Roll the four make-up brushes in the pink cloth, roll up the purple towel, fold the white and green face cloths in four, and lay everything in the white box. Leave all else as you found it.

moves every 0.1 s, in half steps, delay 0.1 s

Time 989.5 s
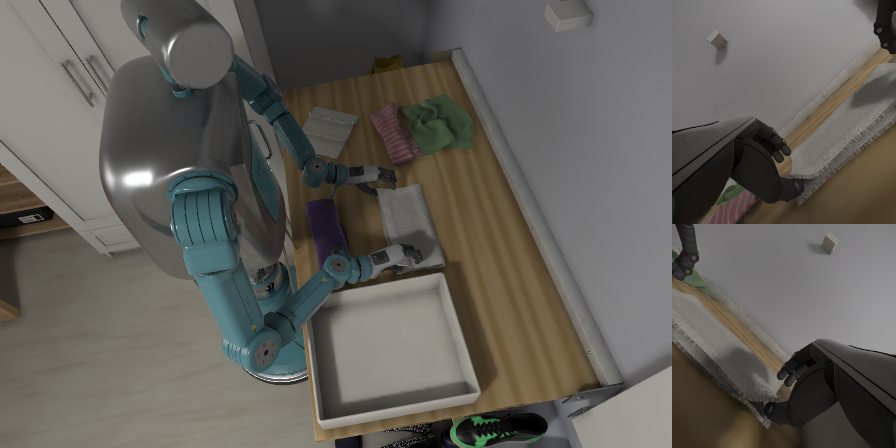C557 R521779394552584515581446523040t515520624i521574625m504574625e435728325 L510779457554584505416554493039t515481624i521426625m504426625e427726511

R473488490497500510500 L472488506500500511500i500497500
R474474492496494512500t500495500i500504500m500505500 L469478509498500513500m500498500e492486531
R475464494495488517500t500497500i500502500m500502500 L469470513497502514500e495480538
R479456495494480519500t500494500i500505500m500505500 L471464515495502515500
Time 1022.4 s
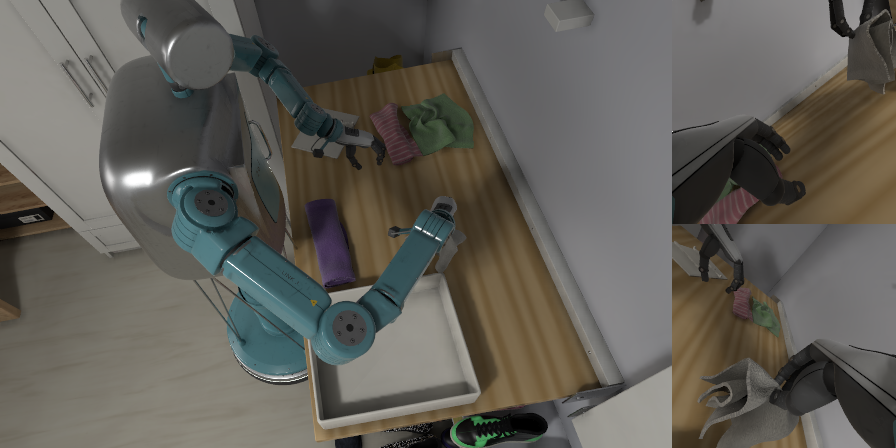C557 R545744398513599509536487592005t515537624i522558625m504557624e487688316 L501760467522597488403521490044t515483624i521424625m504423625e427709532

R516532498495486498500i498488496
R511534500496490499500
R505536507494492500500
R502536512493494498500t502520492
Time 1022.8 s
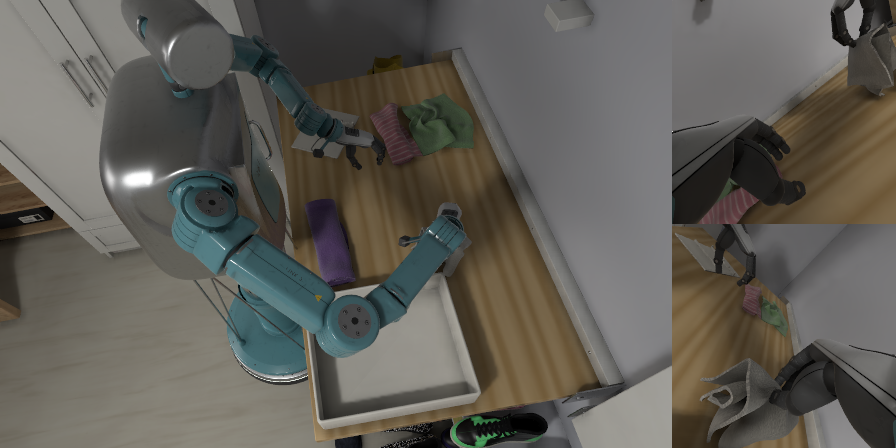C557 R547752398513599506528490595005t515537624i520558625m504557624e489691321 L501760467522597488403521490044t515483624i521424625m504423625e427709532

R499530520493496498500
R498522524494498500500
R496514529494498500500
R496508536494498500500
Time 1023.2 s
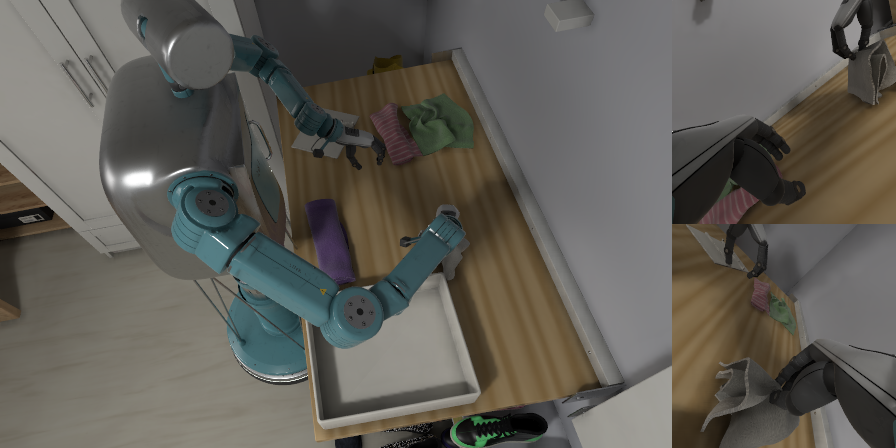C557 R547756402513599503526494596005t515537624i520558625m504557624e491693326 L501760467522597488403521490044t515483624i521424625m504423625e427709532

R495506538494500500500
R493504541494500500500
R491504541493500498500
R493502541493500498500
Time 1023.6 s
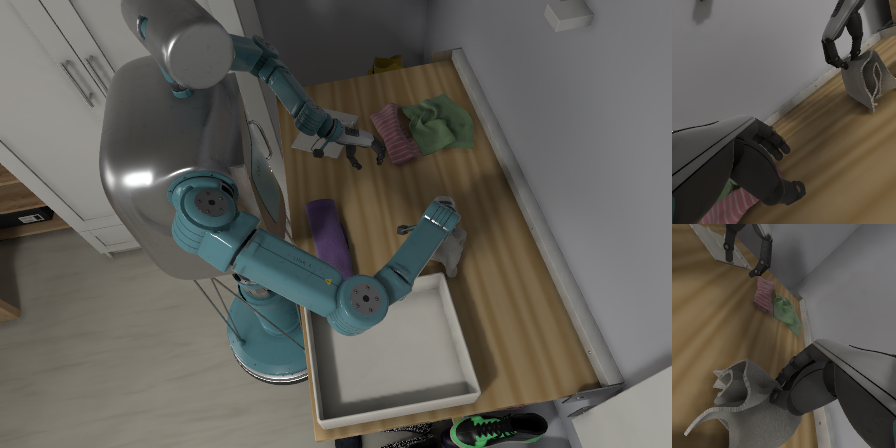C557 R546758410513599498526498597005t515537624i520558625m504557624e493694333 L501760467522597488403521490044t515483624i521424625m504423625e427709532

R493502541494500500500
R493504539494502500500
R493504539495502498500
R494502536495500498500
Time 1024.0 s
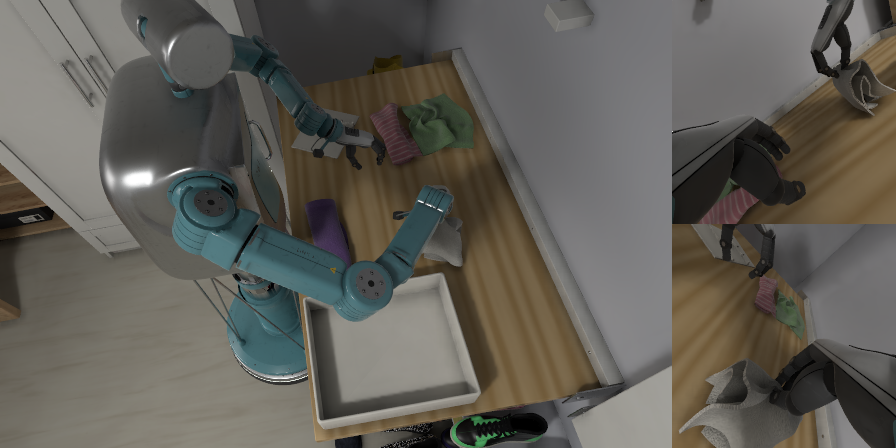C557 R544758418514599493526503596005t515537624i520558625m504556624e495695340 L501760467522597488403521490044t515483624i521424625m504423625e427709532

R496502529495500498500
R495502523
hold
hold
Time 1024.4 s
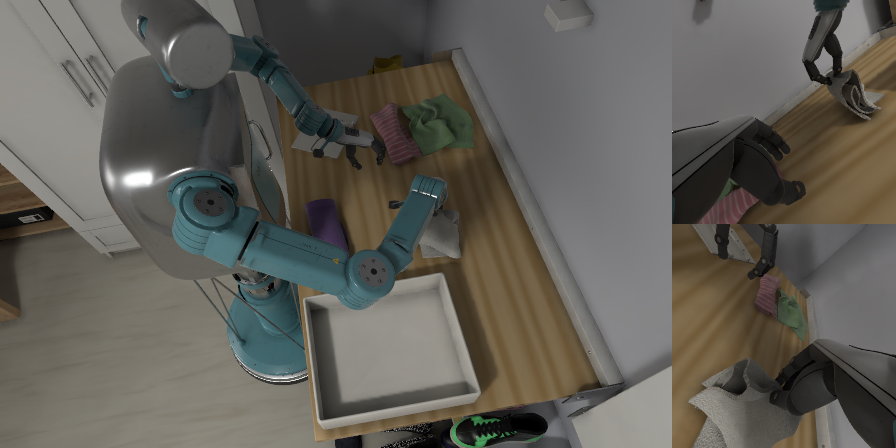C557 R543759424515598491526505596005t515537624i520558625m504556624e496695344 L501760467522597488403521490044t515483624i521424625m504423625e427709532

R500500500
hold
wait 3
R499502504497500499500
R498506511496500499500
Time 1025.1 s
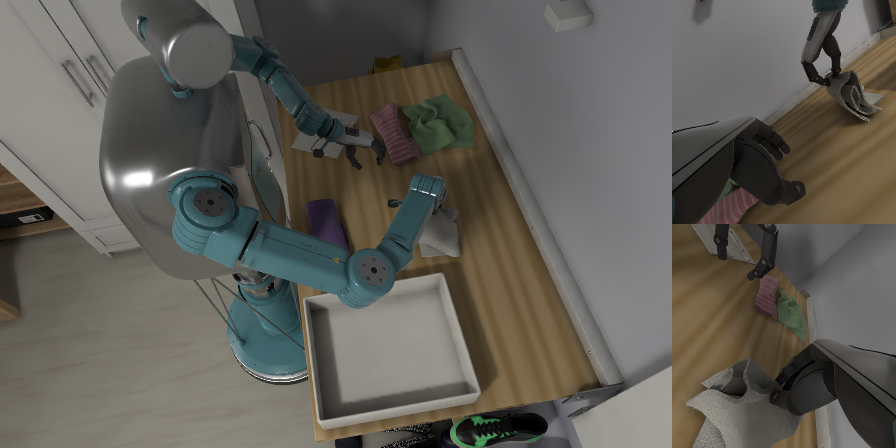C557 R543759424515598491526505596005t515537624i520558625m504556624e496695344 L501760467522597488403521490044t515483624i521424625m504423625e427709532

R497510520494500500500
R496514525494502500500
R497516527493502498500
R495518527493502498500
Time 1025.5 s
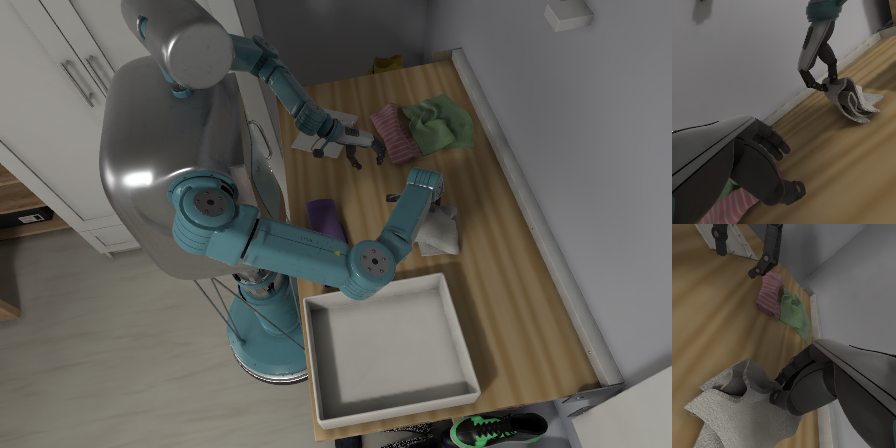C557 R542762428516598486527509596005t515537624i520558625m504556624e497696350 L501760467522597488403521490044t515483624i521424625m504423625e427709532

R494516525493500498500
R496518525493500498500
R496518525493502498500e502498535
R494518525493502498500
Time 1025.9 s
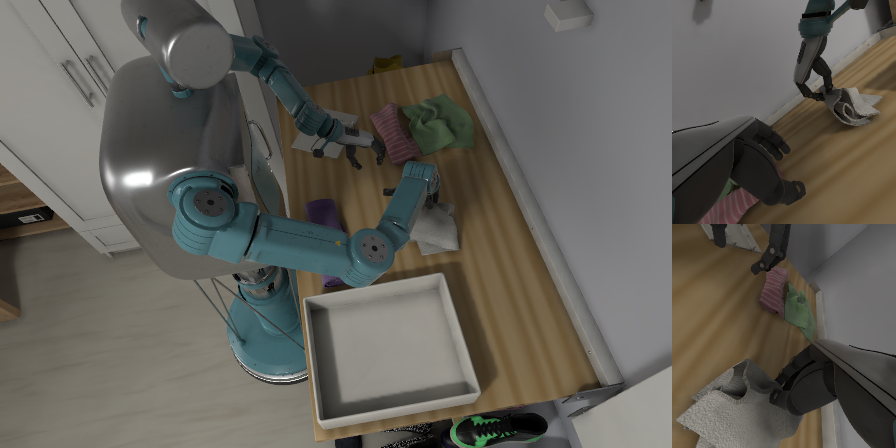C557 R541766434516597481528514595005t515537624i520558625m504556624e497697358 L501760467522597488403521490044t515483624i521424625m504423625e427709532

R495518523492502496500
R495522523492502496500
R495522523493502498500
R495520523493500498500
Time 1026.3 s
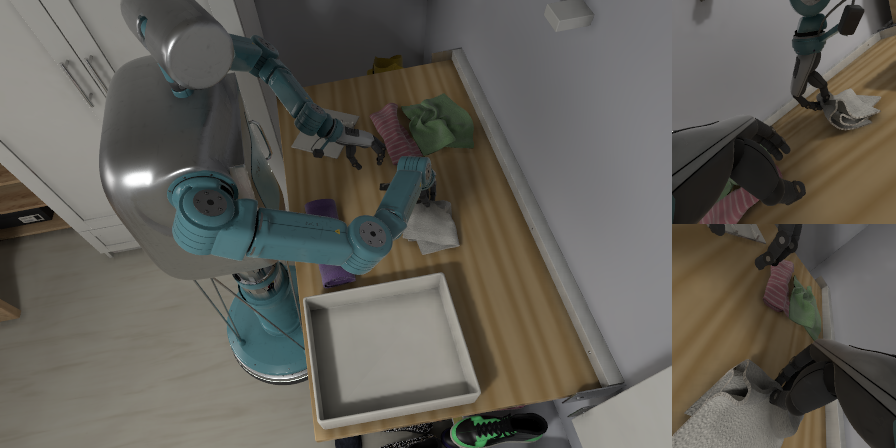C557 R541770438518595476530518594005t515537624i520558625m504556624e496698365 L501760467522597488403521490044t515483624i521424625m504423625e427709532

R497520522494500496500
R495522523494502496500m500496499
R495522523495502498500
R495520521496502499500
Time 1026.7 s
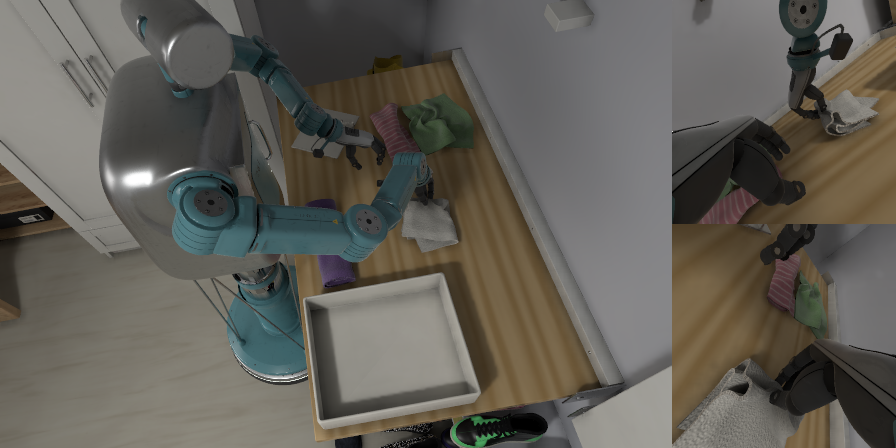C557 R540774443520594472531521593005t515537624i520558625m504556624e494699373 L501760467522597488403521490044t515483624i521424625m504423625e427709532

R496514518496500499500m501496498
R498510513496500499500
R500506506
R499502503
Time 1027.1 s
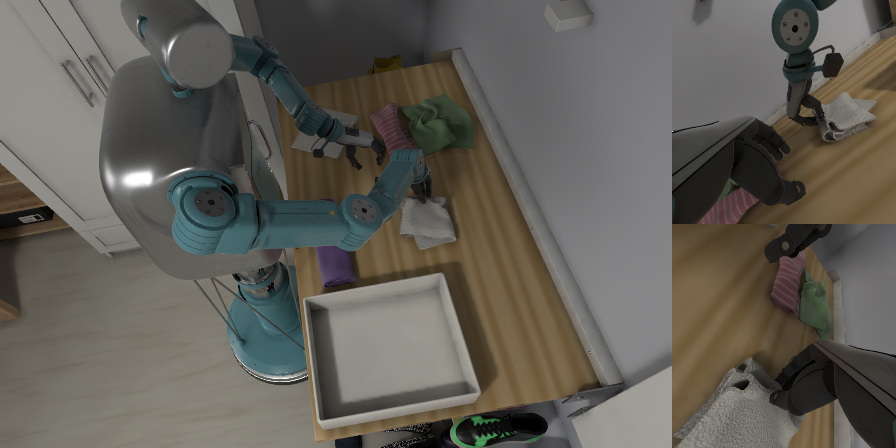C557 R539776446520593469531524592005t515537624i520557625m505556624e492700379 L501760467522597488403521490044t515483624i521424625m504423625e427709532

R500500500
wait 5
R502500499
hold
hold
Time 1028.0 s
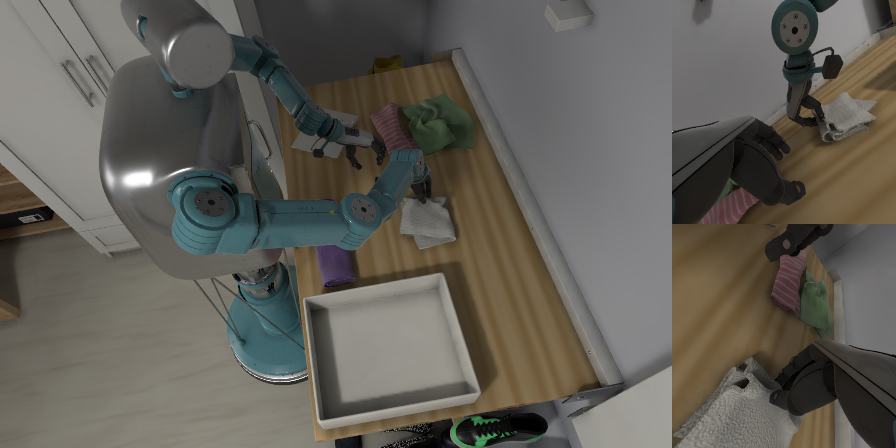C557 R539776445520593469531524592005t515537624i520557625m505556624e492700379 L501760467522597488403521490044t515483624i521424625m504423625e427709532

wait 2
R500486494505502502500 L500500500498500501500i500501500m500501500
R502470487510502505500 L500498500496498501500t500498500i500502500m500503500
R505454477517504505500 L500498500496496501500t500495500m500501500
R504446471519506506500 L500496500494496500500t500498500m500502500
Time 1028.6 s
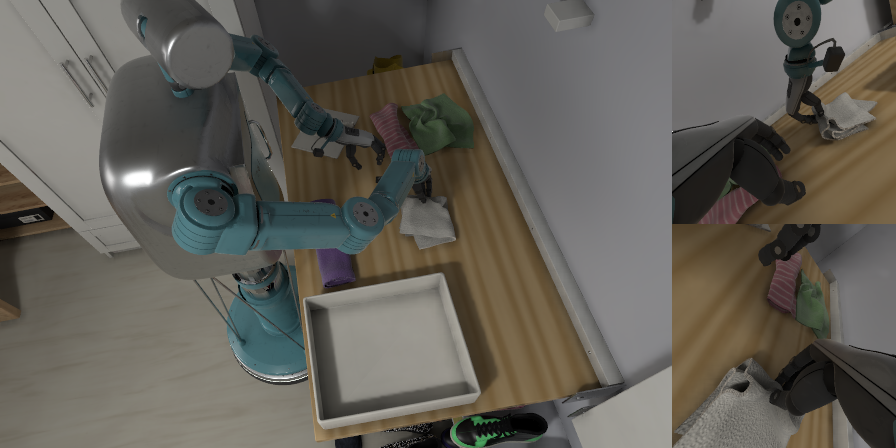C557 R540771443517595475532518593005t515537624i520558625m505556624e495699371 L501759467522597487403520489041t515481624i521425625m504425625e427709532

R504444469519510506500 L501496497487494498500t500496500i500502500m500502500
R501446468515512507500 L501494497482490498500t501492498i500506499m500504499
R501450468513514506500e508484440 L504492494480486497500t500499500i500501500m500501500
R501450468512516504500m500495498 L507490489475482496500t500496500i500503500m500502500
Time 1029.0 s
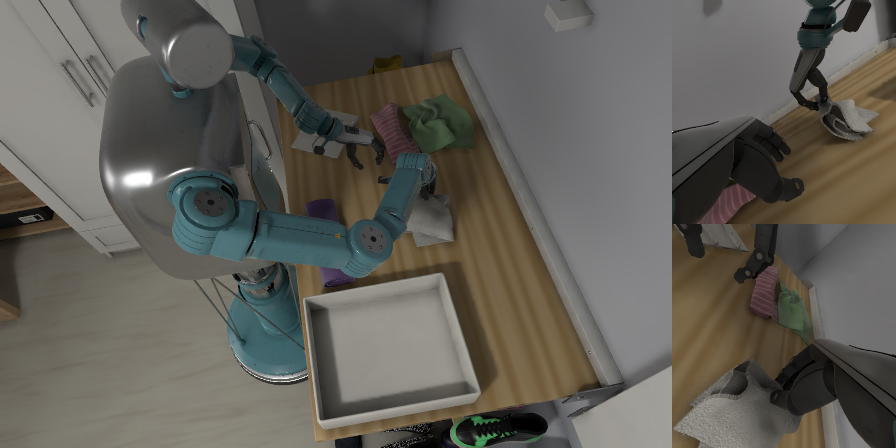C557 R540761438512598485538509592005t515537624i520558625m505556624e497697357 L502758466524595479404520482032t516475624i521429625m504428625e424710532

R501452468512520504500 L509490484473480495500t499503501i500499501m500500501
R501454468512522504500 L508490482470480494500i500499500
R499456468510522503500 L508490482471480491500t500502500i500499500m500501500
R500458470509522501500 L508490482471480491500i500501500
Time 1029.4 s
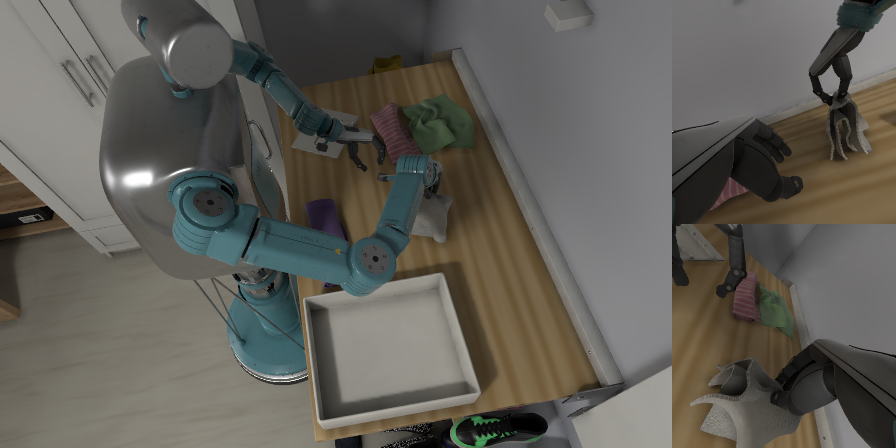C557 R540751431508599492551502586005t514538624i520558625m504557624e497695346 L504756463531588464408518465034t515477624i521428625m504428626e421714529

R499460473509522501500 L510490480473480490500
R499460473510524503500 L508490480475480490500t500499500m500501500e487524475
R499462475509524501500 L508492480477482489500t500497500i500501500m500502500
R499462475509524501500 L510490480477482489500t500499500m500501500
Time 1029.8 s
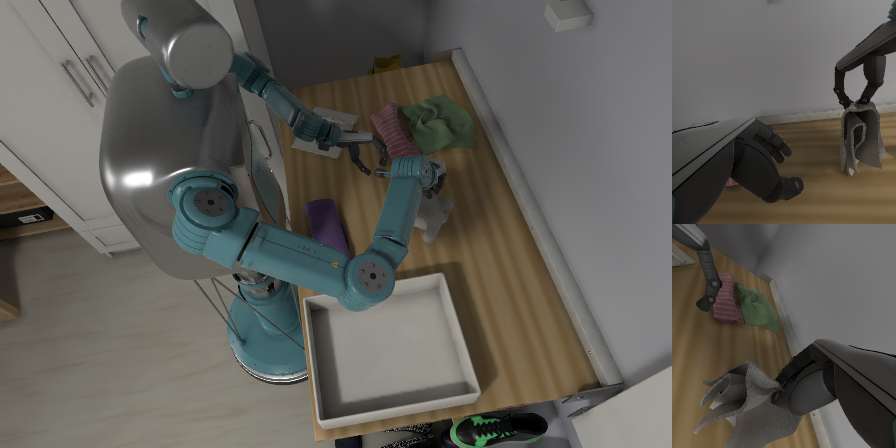C557 R540743426506600498564498577005t513538624i520558625m504557625e496694339 L506753458543578454416516449033t515477624i521429625m504429625e418719524

R498466475508526499500 L509490478477482489500t500497500i500503500m500502500
R498466477506528500500 L508490474479482488500t500501500i500501500m500501500
R499466479506528500500 L510490473478480487500
R498468482506528500500 L512488474478482487500t500501500
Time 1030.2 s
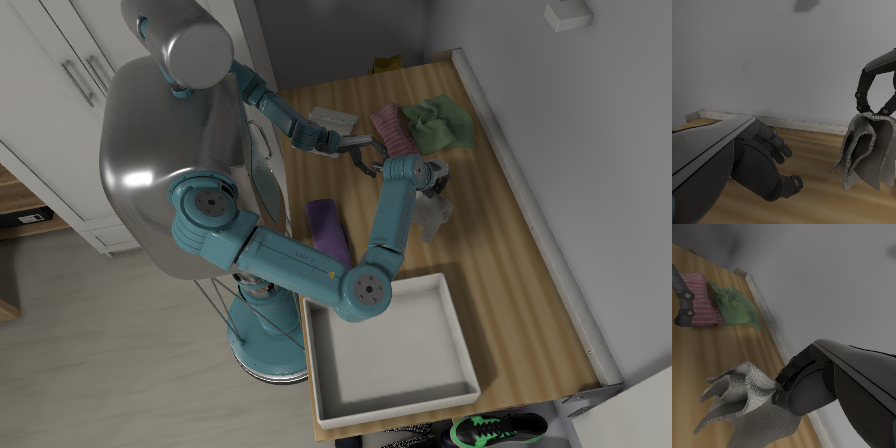C557 R540735421507600502578493563005t512538624i520558625m504557625e494694335 L508751453555566449424513436029t515475624i521431625m504431625e415726515

R498476484504524501500t505519493 L509490478483486487500m500499500
R498484488502518499500 L507494483488488491500
R500492494 L503496490
L501498497497498499500
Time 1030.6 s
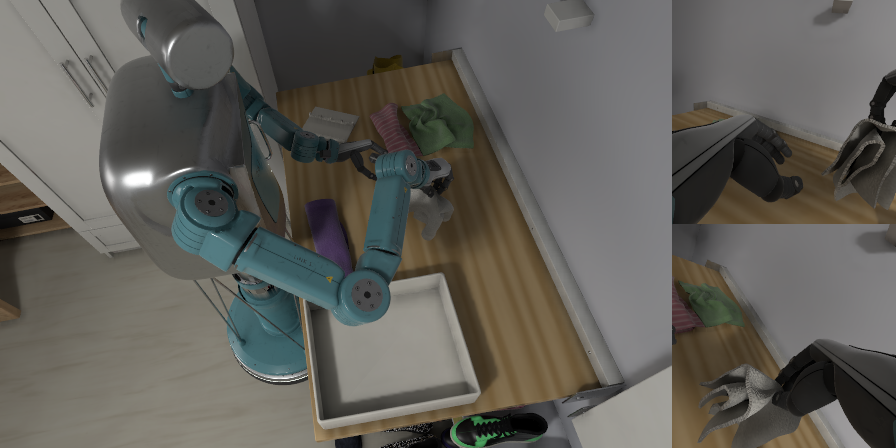C557 R539731418508600504586491550005t511538624i520557625m504557625e494694334 L511748449565555448433511427030t515476624i521431625m504430625e413730508

L500500500
hold
hold
hold
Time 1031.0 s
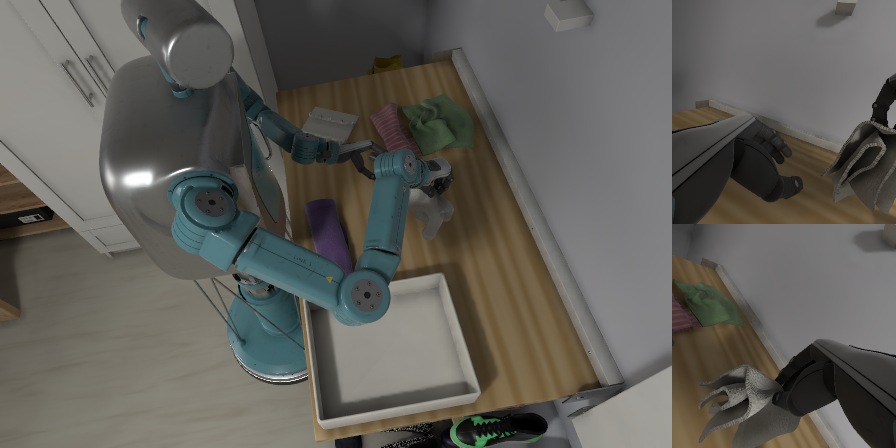C557 R539731418508600504586491550005t511538624i520557625m504557625e494694334 L511748449565555448433511427030t515476624i521431625m504430625e412730508

hold
hold
hold
hold
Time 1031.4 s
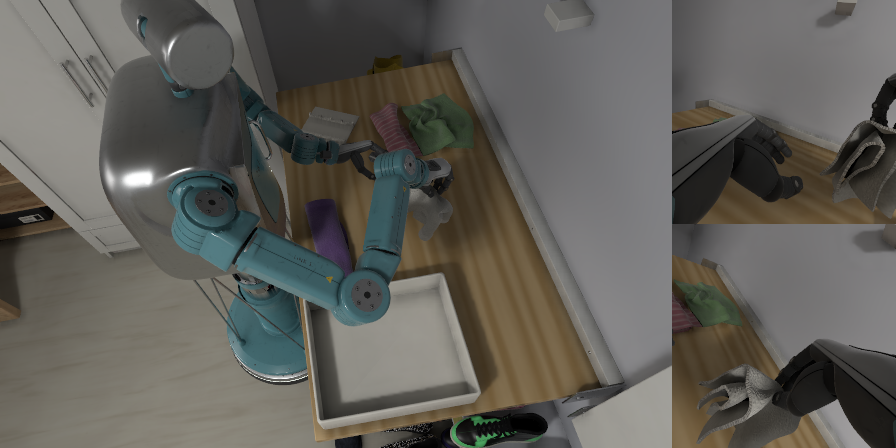C557 R539731418508600504586491550005t511538624i520557625m504557625e494694334 L511748449565555448432511427030t515476624i521431625m504430625e413730508

hold
hold
hold
hold
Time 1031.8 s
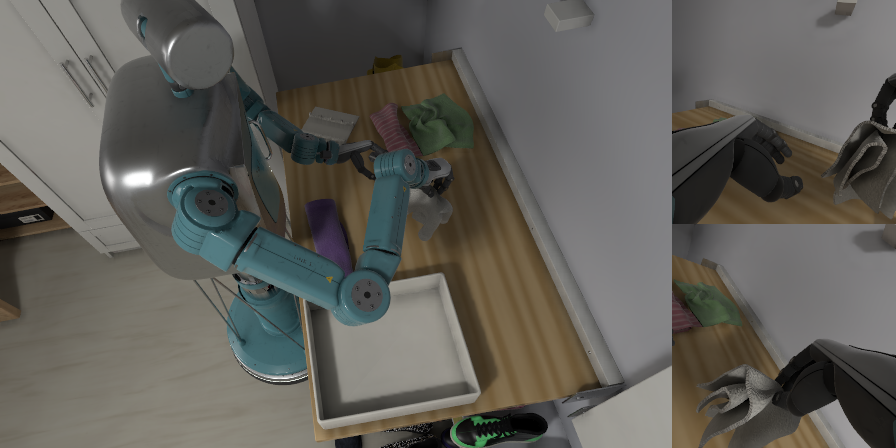C557 R539731418508600504586491550005t511538624i520557625m504557625e494694334 L511748449565555448432511427030t515476624i521431625m504430625e413730508

hold
hold
hold
hold
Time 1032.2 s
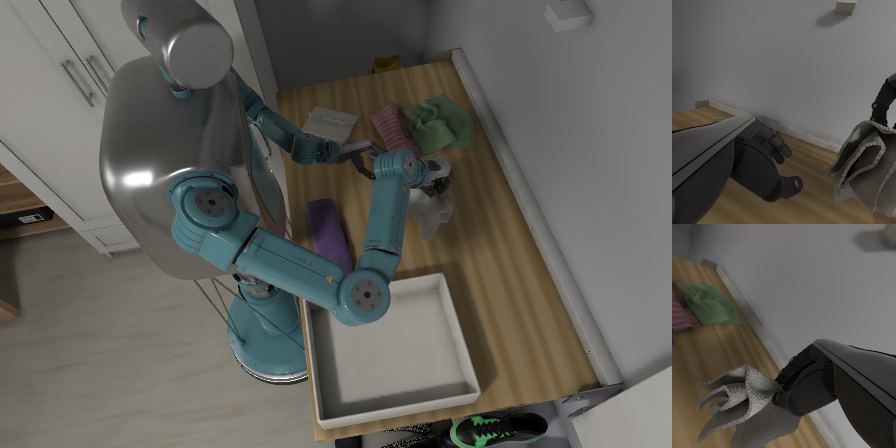C557 R539731418508600504586491550005t511538624i520557625m504557625e494694334 L511748449565555448432511427030t515476624i521431625m504430625e413730508

hold
hold
hold
hold
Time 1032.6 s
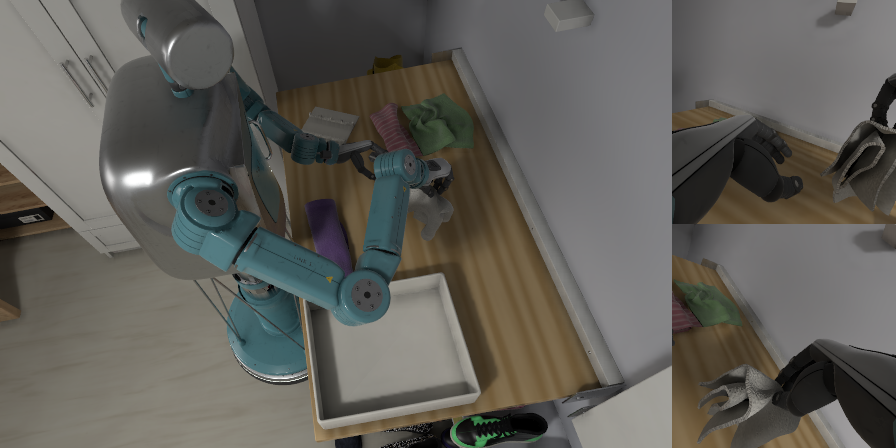C557 R539731418508600504586491550005t511538624i520557625m504557625e494694334 L511748449565555448432511427030t515476624i521431625m504430625e413730508

hold
hold
hold
hold
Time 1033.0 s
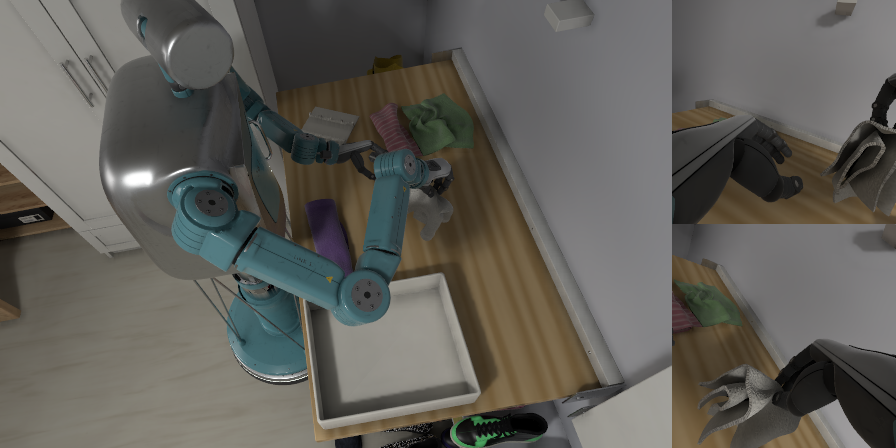C557 R539731418508600504586491550005t511538624i520557625m504557625e494694334 L511748449565555448432511427030t515476624i521431625m504430625e413730508

hold
hold
hold
hold
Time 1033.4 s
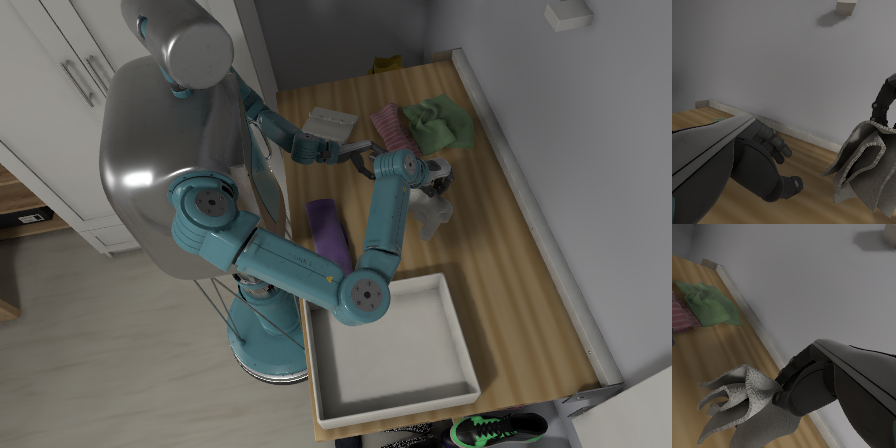C557 R539731418508600504586491550005t511538624i520557625m504557625e494694334 L511748449565555448432511427030t515476624i521431625m504430625e413730508

hold
L506500494498496494500
L512500487497494491500e505510477
Re501494497 L520500480495490487500e507514466
L526502478495488485500
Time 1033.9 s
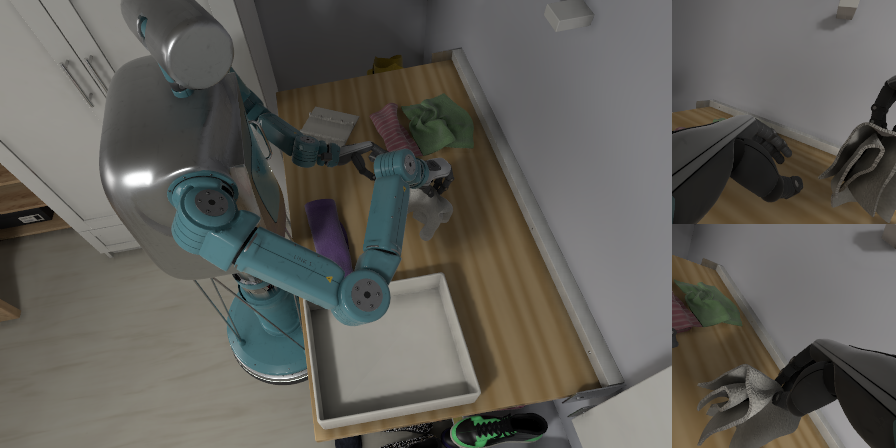C557 R539731418508600504586491550005t511538624i520557625m504557625e494694333 L513748447570550450436513424030t515476624i521431625m504430625e413731504

L527502473495490487500
L527502475496492489500
L530502477
L531504478499498496500
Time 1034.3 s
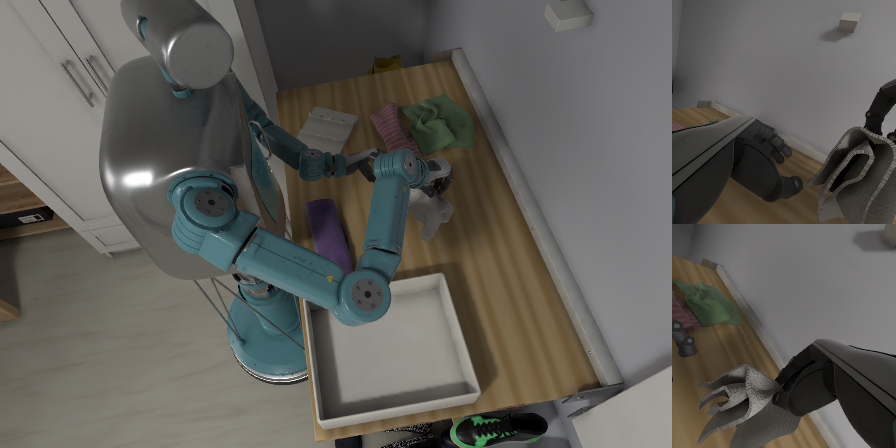C557 R539731418508600504586491550005t511538624i520557625m504557625e494693333 L519749442577543452442516420030t515476624i521431625m504430625e416734495

L529510481
L530518483
L530518483
L529518481
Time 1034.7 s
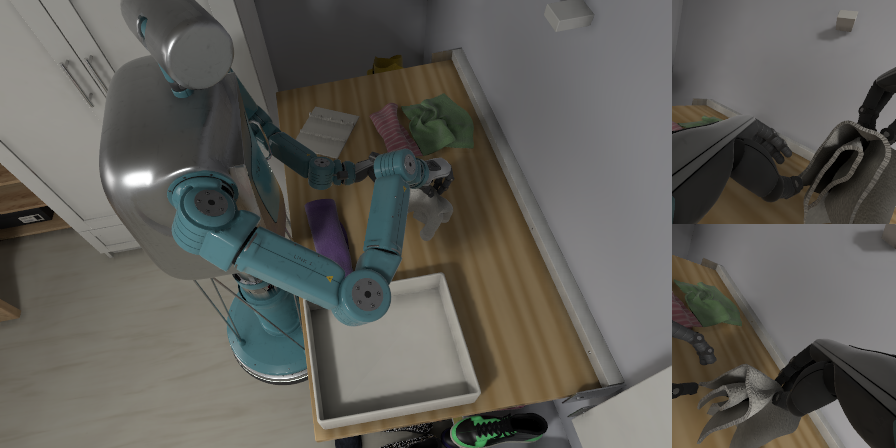C557 R539731418508600504586491550005t511538624i520557625m504557625e494693333 L525751438577542453442516420030t515476624i521431625m504430625e421734489

L524512485
L517508489
L509506495
hold
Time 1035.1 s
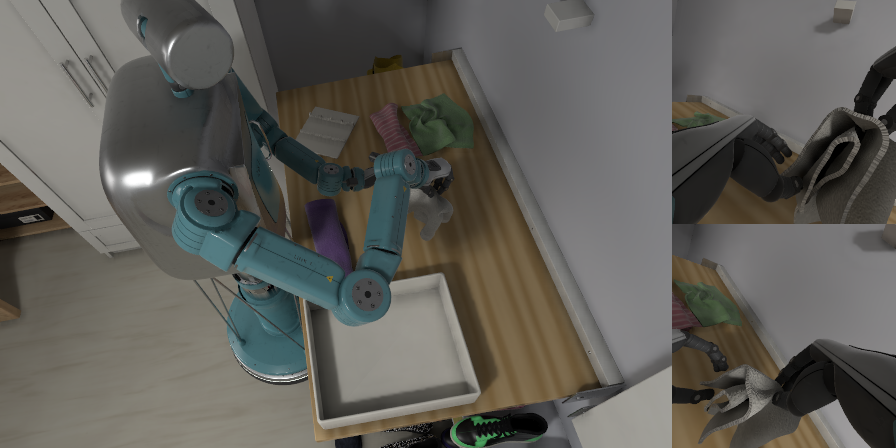C557 R539731418508600504586491550005t511538624i520557625m504557625e494693333 L530753435577542453442516420030t515476624i521431625m504430625e425734486

hold
hold
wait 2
L486492509e493500515
R501500497502502499500 L474486518499500503500e482500528
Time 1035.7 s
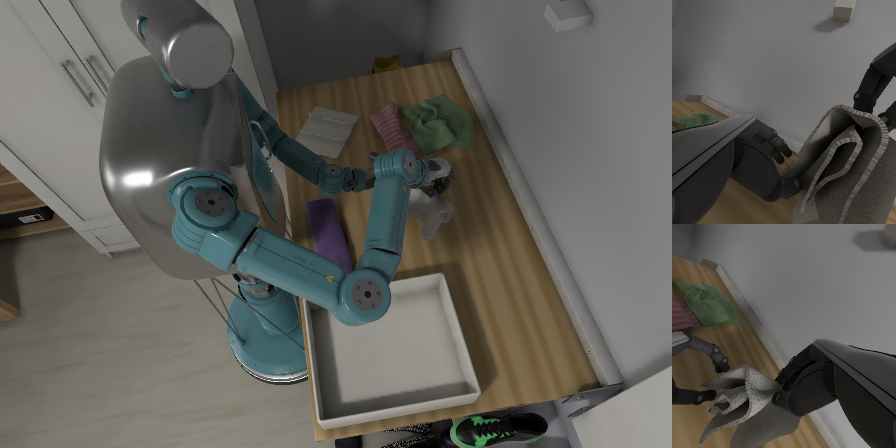C557 R539731418508600504586491550005t511538624i520557625m504557625e494693333 L528753436577542453442516420030t515476624i521431625m504430625e424734487

R503498497502504499500 L465482521e475500530
R504500494501506502500 L464482519
R506502492503510501500 L471486513
R509502490504514501500 L481492507
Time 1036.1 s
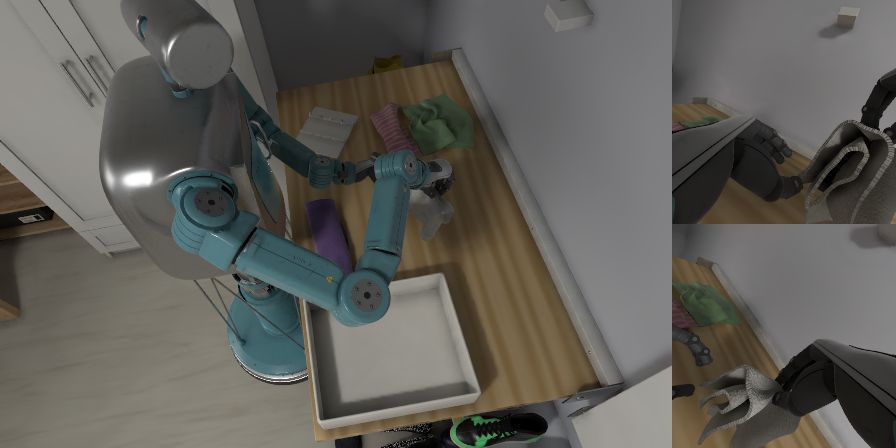C557 R540731417507600505588491546005t511538624i520557625m504558625e494694333 L522750439577543452442515420030t515476624i521431625m504430625e419734492

R512502487507522502500 L486496503
R515504484510528503500 L490496501
R515506484511532502500 L490498501
R515506484511534500500 L492498501
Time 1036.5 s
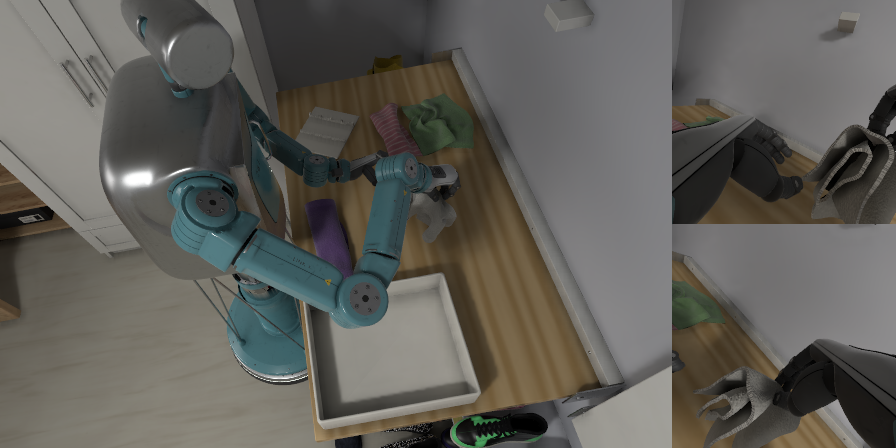C557 R543732414507599510595490529004t510538624i520557625m504558625e492696333 L520749440577543452442515420030t515476624i521431625m504430625e417734493

R515506484513536500500 L494498500
R515508484513536500500 L496498499
R513508483512534498500
R512506485509532497500e496510506 L498500501500498500500
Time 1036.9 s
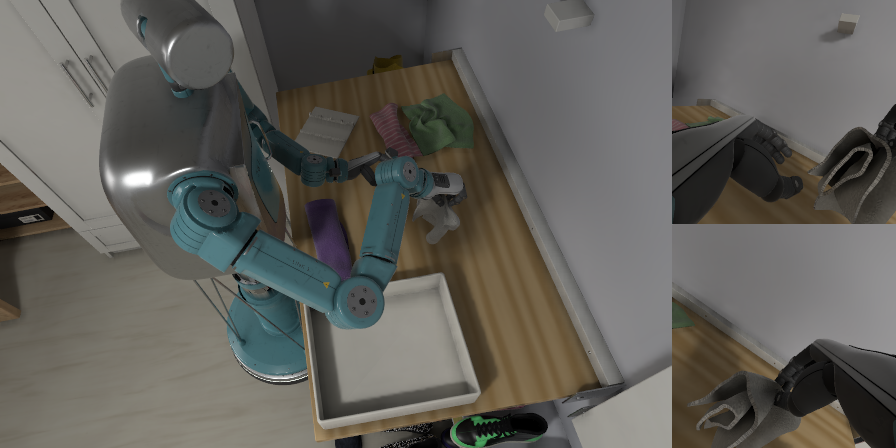C557 R547733410512598517599488500004t509538623i520557625m504558625e490700334 L519748440577543453442515420030t515476624i521431625m504430625e416734493

R509504488509530497500 L499500498
R509504490509530497500 L501500496500498500500
R507506491509528497500 L502502493500496500500
R507506491509528497500 L502502493500494500500
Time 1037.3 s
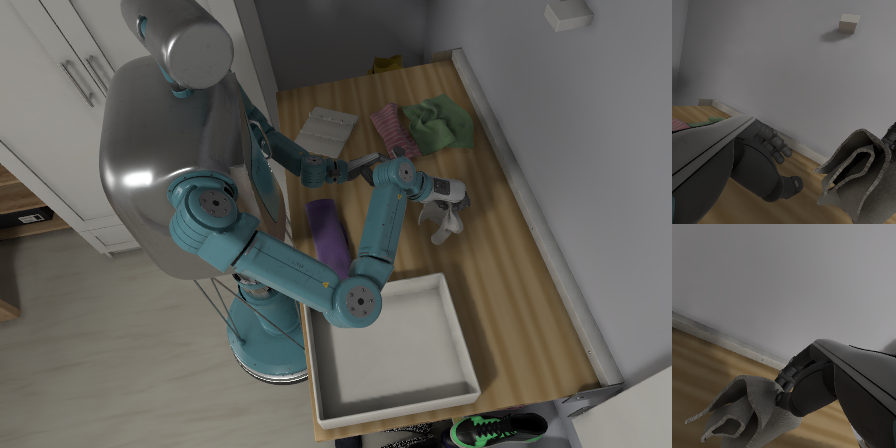C557 R549734408518596521597487478004t508538623i520556625m505559625e489702336 L519749439578543454444515418030t515476624i521431625m504430625e416734492

R507506491509530495500 L502502489501494502500
R507506491508530493500 L504502488501494502500
R507506491508528493500 L506502487503492501500
R506504492508528493500 L506502487502492499500
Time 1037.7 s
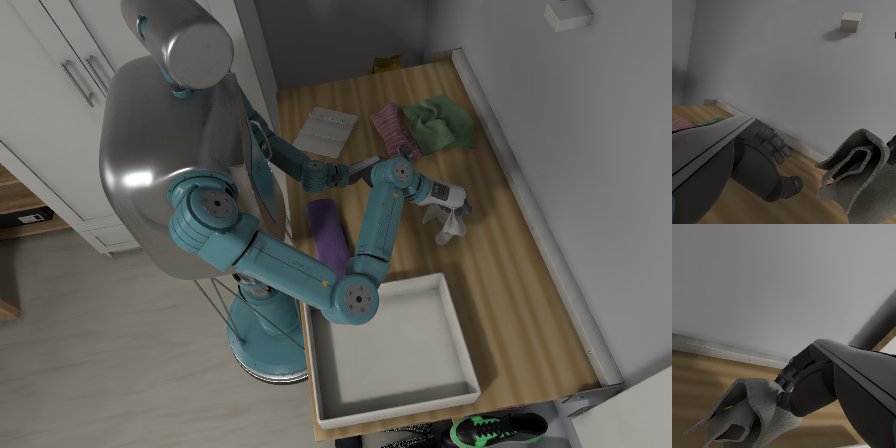C557 R551735407526594522591485460004t508539623i520556625m505559625e488706339 L520749437580544458448515416030t515476624i521431625m504430625e417735487

R502504495505524496500 L505502485500494500500
R503502497503516497500 L505502490501496502500
R502502499501508497500 L502502495
hold
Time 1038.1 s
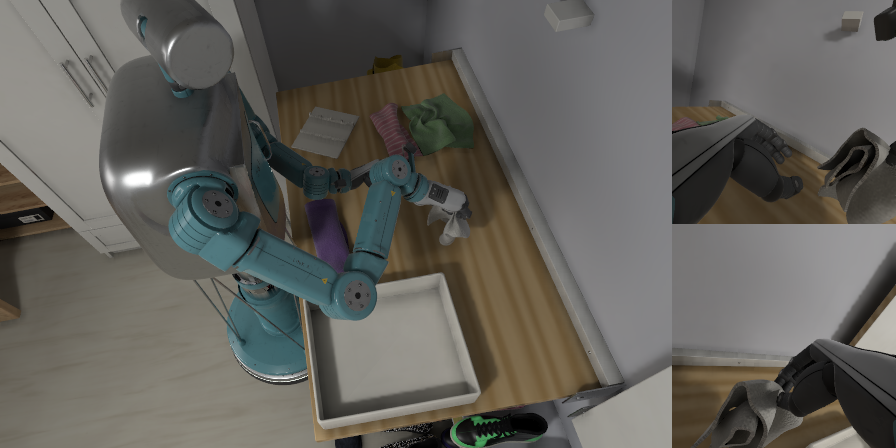C557 R551736406531593522584484449004t507539623i520556625m505559626e487708341 L520750435581545461450515415030t515476624i521431625m504430625e418735483

hold
hold
hold
hold
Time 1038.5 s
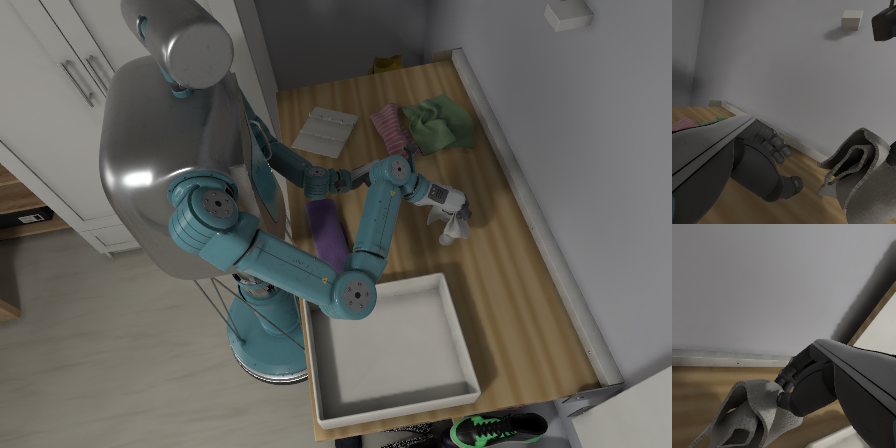C557 R551736406531593521584484449004t507539623i520556625m505559626e487708342 L520750435581545461450515415030t515476624i521431625m504430625e418735483

hold
hold
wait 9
L511498502501502497500
L525496504501506497500
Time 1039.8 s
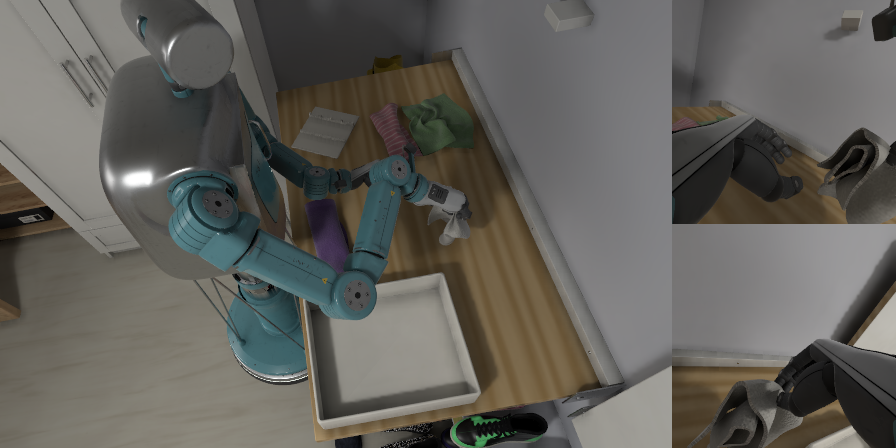C557 R551736406531593521584484449004t507539623i520556625m505559626e487708342 L522749435581544460449516415030t515476624i521431625m504430625e418735483

L538494505503510497500e533494520
Re503494497 L545494507503512497500e540490522
L549496506502512495500e540490516
R500498500502502499500 L547496500501510496500e537490508
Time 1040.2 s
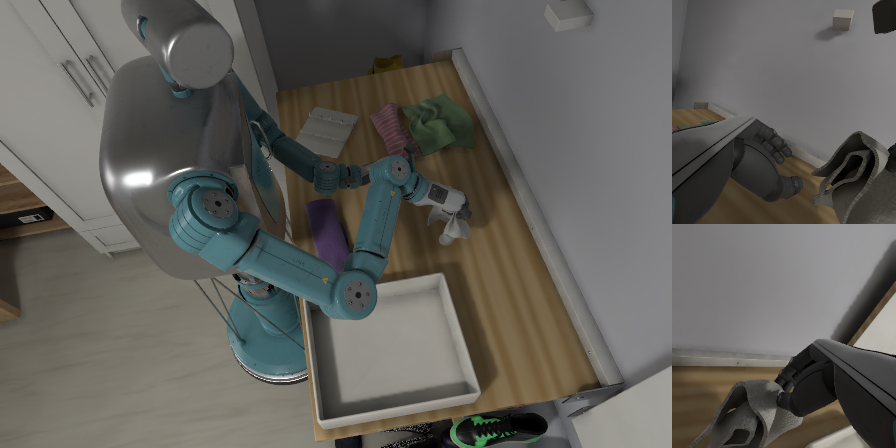C557 R551736406531593522584484449004t507539623i520556625m505559626e488707341 L530748436579543455444519419030t515476624i521431625m504430625e425734487

R500500500 L544498499501508497500
L543498495501506497500
L540502492
L538506488500502500500
